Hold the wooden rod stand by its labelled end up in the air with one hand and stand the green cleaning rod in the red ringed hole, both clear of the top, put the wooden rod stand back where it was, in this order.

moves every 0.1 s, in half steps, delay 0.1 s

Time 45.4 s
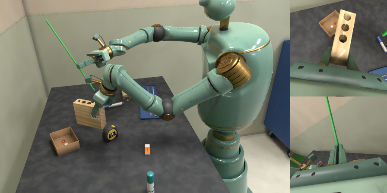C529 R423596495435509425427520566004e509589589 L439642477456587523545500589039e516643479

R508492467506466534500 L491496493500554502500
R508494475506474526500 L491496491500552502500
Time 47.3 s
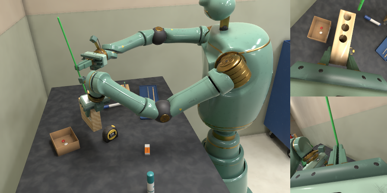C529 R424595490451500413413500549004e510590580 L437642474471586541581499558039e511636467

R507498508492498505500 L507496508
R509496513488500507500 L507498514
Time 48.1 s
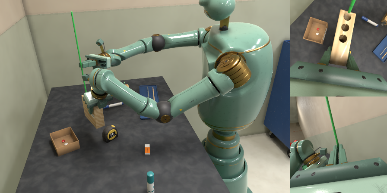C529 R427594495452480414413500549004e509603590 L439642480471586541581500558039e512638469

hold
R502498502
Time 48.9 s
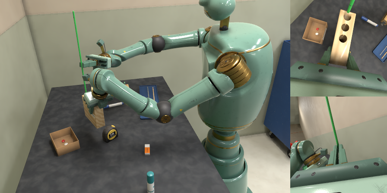C529 R427594496452479415413500549004e509604590 L439642480471586541581500558039e512638469

hold
hold
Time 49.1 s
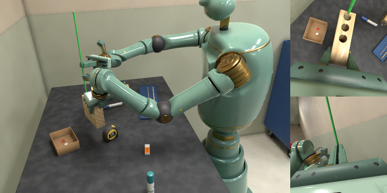C529 R428594496452479415413500549004e509604590 L439641480471586541581500558039e512638469

R502504502
R502514502500500498500
R502526502
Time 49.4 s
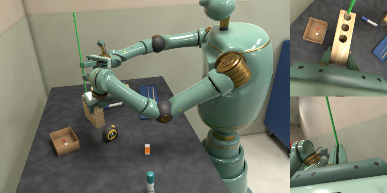C529 R428595496452479415413500549004e509604590 L439641480471586541581500558039e512638469

R502536502
R502548502
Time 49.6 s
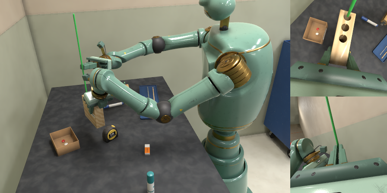C529 R428598496452479415413501549004e509606591 L439641480471586541581500558039e512638469

R502560500
R502566500
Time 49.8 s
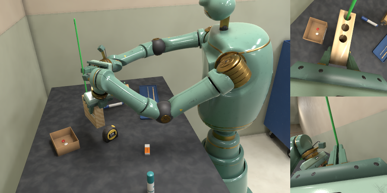C529 R428604496452479415413501549004e510611589 L439641480471586541581500558039e512638469

R504566500
R504560500
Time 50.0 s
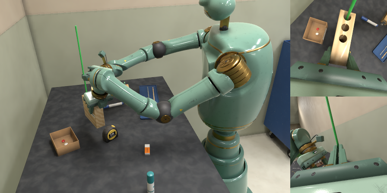C529 R427612496452479415413501549004e511615588 L439641480471586541581500558039e512638469

R502554500
R502538500
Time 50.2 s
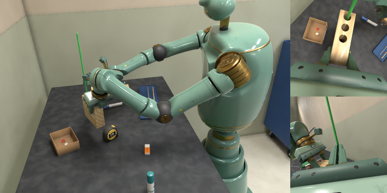C529 R428617496452479415413501549004e511616587 L439641480471586541581500558039e512638469

R502522500
R502510502
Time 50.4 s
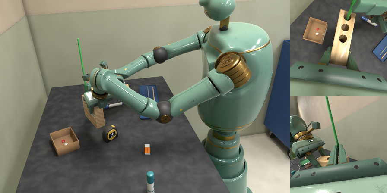C529 R428622496452479415413501549004e512619584 L439641480471586541581500558039e512638469

hold
R502498500
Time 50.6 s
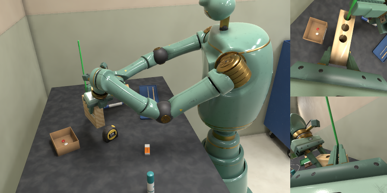C529 R428623496452479415413501549004e512619584 L439641480471586541581500558039e512638469

hold
R502498500500500500540
R502498500500500500540
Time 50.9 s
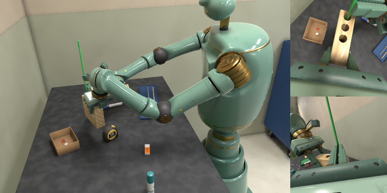C529 R428623496452479415413501549004e512619584 L439641480471586541581500558039e512638469

R502498500500500500540
R502498500500500500516
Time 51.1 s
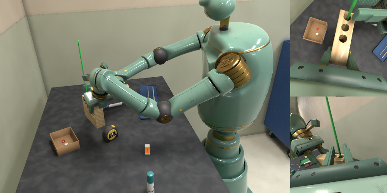C529 R428623496452479415413501549044e512619584 L439641480471586541581500558039e512638469

hold
hold
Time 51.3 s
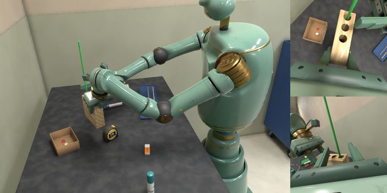C529 R428623496452479415413501549056e512619584 L439641480471586541581500558039e512638469

R502498502
R509496513
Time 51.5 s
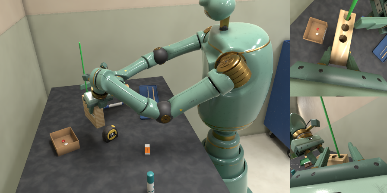C529 R428623496452479415413501549056e512619584 L439641480471586541581500558039e512638469

R516496527
R528494550
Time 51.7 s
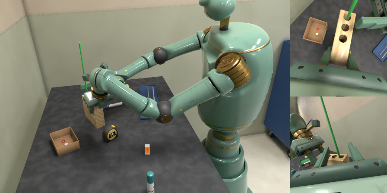C529 R429622498452479415413501549056e512620590 L439642480471586541581499558039e512638469

R541492567
R547490577 L502496500500498500500
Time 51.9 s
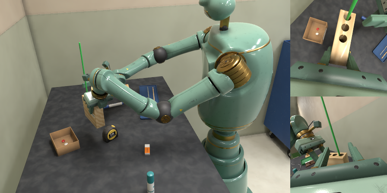C529 R430622501452479415413501549056e512621594 L439641480471586541581499558039e512638469

R547490573 L502496500500494500500
R536492554 L502496496500484502500
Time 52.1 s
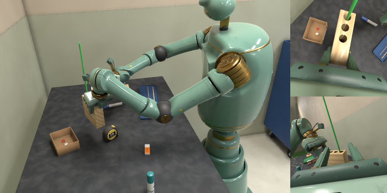C529 R435621510451480415413501549056e514623606 L439641480471586541581499558039e512638469

R522494533 L502496494500472502500
R511496513 L501496490502460502500
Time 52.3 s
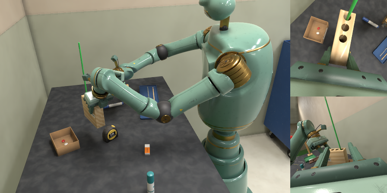C529 R439620517452479415413501549056e517624616 L439641480467586539576500565039e513640471

L503498490502452500500
R502498502 L505498490500450500500
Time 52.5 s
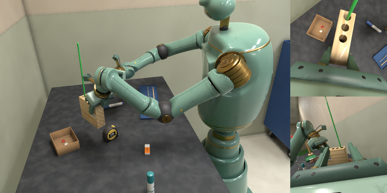C529 R440620518452479415413501549056e517624617 L439641478461586533565500576039e514642475

L505496492500450500500
L510498493500450500500
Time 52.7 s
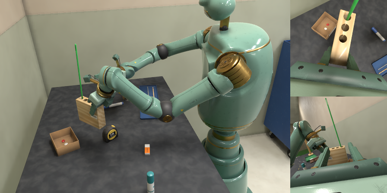C529 R440620518452479415413501549056e517624617 L440641478457586527553500585039e515643478

L512498493500448500500
L514496495500450502500
